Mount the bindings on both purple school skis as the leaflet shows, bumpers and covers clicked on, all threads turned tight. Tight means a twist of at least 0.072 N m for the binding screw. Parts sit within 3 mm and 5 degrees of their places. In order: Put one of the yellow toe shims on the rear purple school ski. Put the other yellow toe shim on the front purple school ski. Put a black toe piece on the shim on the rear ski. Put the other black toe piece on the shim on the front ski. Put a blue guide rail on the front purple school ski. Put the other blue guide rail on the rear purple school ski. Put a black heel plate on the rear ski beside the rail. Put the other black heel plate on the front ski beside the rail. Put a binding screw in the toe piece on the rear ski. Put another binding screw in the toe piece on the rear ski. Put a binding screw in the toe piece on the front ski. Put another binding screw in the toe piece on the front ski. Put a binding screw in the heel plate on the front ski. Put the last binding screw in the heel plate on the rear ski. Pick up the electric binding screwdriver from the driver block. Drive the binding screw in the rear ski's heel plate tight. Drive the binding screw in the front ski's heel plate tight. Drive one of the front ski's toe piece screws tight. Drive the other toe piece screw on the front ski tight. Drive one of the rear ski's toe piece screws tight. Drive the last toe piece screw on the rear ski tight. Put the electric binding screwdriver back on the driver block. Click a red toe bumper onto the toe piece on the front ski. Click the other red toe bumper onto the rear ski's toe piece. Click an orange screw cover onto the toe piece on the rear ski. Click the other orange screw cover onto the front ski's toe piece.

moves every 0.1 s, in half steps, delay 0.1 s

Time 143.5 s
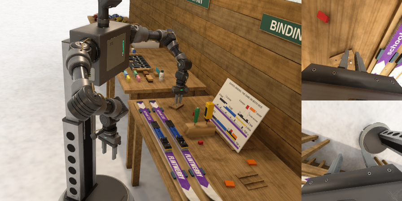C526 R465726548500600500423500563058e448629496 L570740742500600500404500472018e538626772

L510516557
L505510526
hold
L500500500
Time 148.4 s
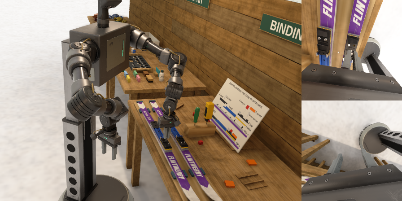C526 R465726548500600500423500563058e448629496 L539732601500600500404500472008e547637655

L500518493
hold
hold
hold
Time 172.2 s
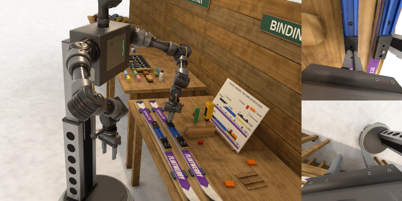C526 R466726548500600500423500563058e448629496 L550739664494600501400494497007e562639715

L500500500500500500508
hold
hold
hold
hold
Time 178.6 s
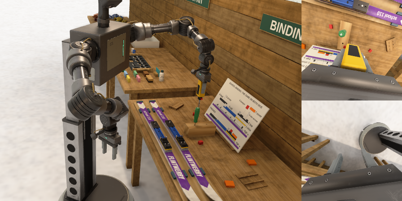C526 R466726548500600500423500563058e448629496 L591685675501600500472501596042e563596723

L376518485501500503500e497506512
L377534472e505516484
L386544465501500503500
L397550462
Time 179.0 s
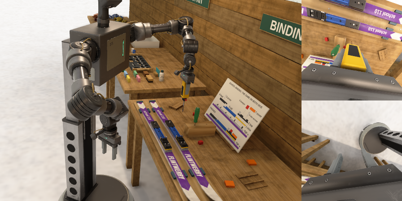C526 R466726548500600500423500563058e448629496 L566690671501600500472500596042e562596728

L412550464
L436546471
L462536482
L486518492
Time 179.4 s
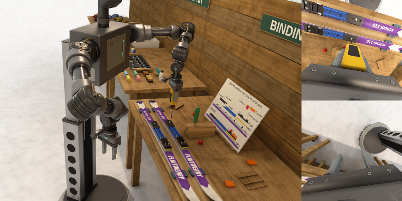C526 R466726548500600500423500563058e448629496 L550701665500600500472500596042e565605717

L496506500
hold
hold
hold
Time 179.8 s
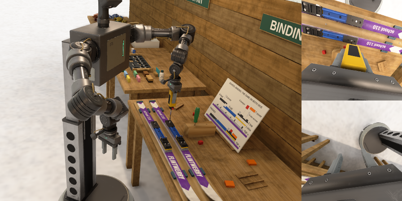C526 R466726548500600500423500563058e448629496 L549702665500600500472500596042e565606716

L499506497
L499512497
L499510497
L500502500
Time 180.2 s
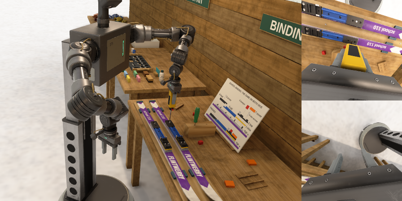C526 R466726548500600500423500563058e448629496 L549704664500600500472500596042e566608716

hold
hold
L500502500
L500508500500502500500
L498510499
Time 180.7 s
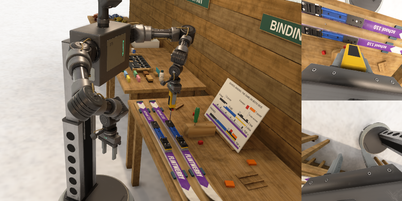C526 R466726548500600500423500563058e448629496 L549704664500600500472500596042e566608715

L498512499
L500512500499502502500
L502514501499504502500
hold
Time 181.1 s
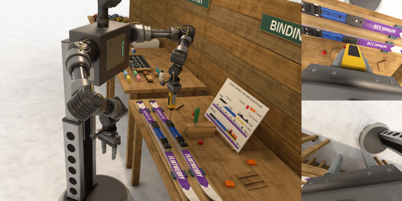C526 R465726548500600500423500563058e448629496 L549704664501600501474499596042e566608715

L500514500499502502500
L500514500499502502500
hold
L500514500497504501500
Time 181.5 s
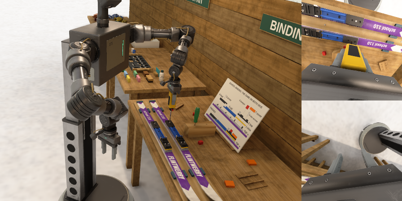C526 R465726548500600500423500563058e448629496 L549704664501600501475499597042e566608715

hold
L500514500
L500514500499502502500
hold
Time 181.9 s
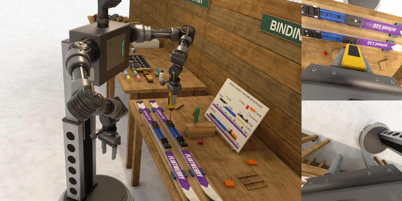C526 R465726548500600500423500563058e448629496 L549704664501600501477500597042e566608715

L500514500499504502500
hold
hold
L499514502497502501500
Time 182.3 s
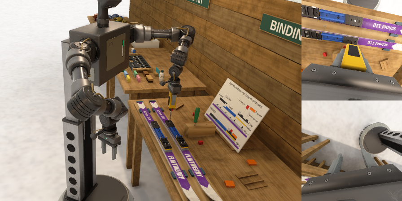C526 R465726548500600500423500563058e448629496 L549704664501600501479499598042e566608714

hold
L500514500499504502500
hold
L500514500
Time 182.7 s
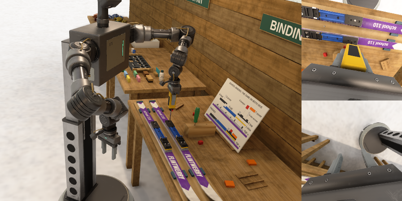C526 R465726548500600500423500563058e448629496 L549705664501600501481499598042e566609714

L500514500497502501500
L499516502497504501500
hold
L502514501
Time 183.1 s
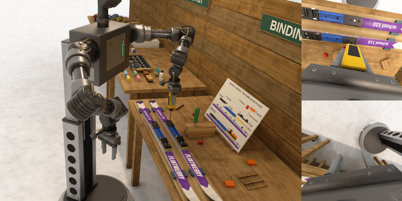C526 R465726548500600500423500563058e448629496 L549705664501600501483499598042e566609715

L502514501498502503500
L500514500499504502500
hold
hold
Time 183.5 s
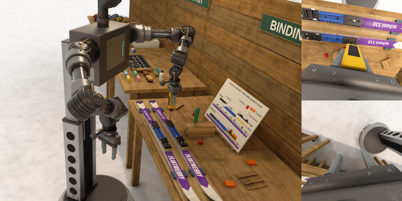C526 R465726548500600500423500563058e448629496 L549705664500600501483499599042e566609715

hold
L502514501499504502500
L503500499500500500500
hold
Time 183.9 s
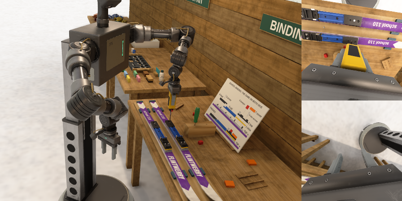C526 R465726548500600500423500563058e448629496 L549705664501600501484499599042e566609715

L503500499
hold
hold
hold
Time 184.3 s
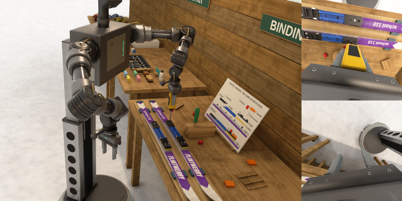C526 R466726548500600500423500563058e448629496 L549705664501600501482499598042e566609715

hold
L502500501500490500500
L500500500500478500500
L500498500500480500500
